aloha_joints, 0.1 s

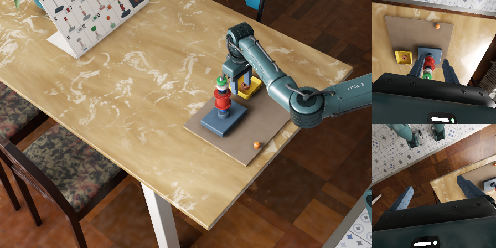R joints 95 7 -77 113 100 -100 108, 286 40 364, 0 0 -100, 0 100 0, 110. L joints 69 68 -65 81 81 -94 16, 476 473 253, 0 1 -100, -8 100 1, 44. Torso joints 466. Camera -449 1240 1573, 54 -32 -78, -60 -79 -9
[1.203, 1.185, -1.127, 1.412, 1.412, -1.647, 0.272, 0.40, 1.662, 0.119, -1.341, 1.978, 1.753, -1.753, 1.887, 1.00, 0.466]

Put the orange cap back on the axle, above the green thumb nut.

[1.091, 1.304, -1.120, 1.569, 1.443, -1.554, 0.631, 0.40, 1.662, 0.119, -1.341, 1.977, 1.752, -1.753, 1.886, 1.00, 0.466]
